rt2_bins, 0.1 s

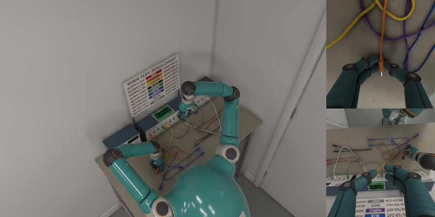R 347 -185 1228, 8 0 -100, 0 100 0, 17, tips 0 -17 145, 12 16 146, -12 17 147. L 377 37 867, -1 3 -100, -97 -23 0, 10, tips 0 15 146, 12 -12 146, -12 -11 147. Base. Camera -342 419 2305, 56 -37 -74, -62 -78 -8

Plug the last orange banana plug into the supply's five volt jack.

0 128 128 128 128 128 128 222 128 128 128 128 128 128 128 128 128 128 128 128 128 128 128 236 128 128 128 128 128 128 128 126 128 128 128 128
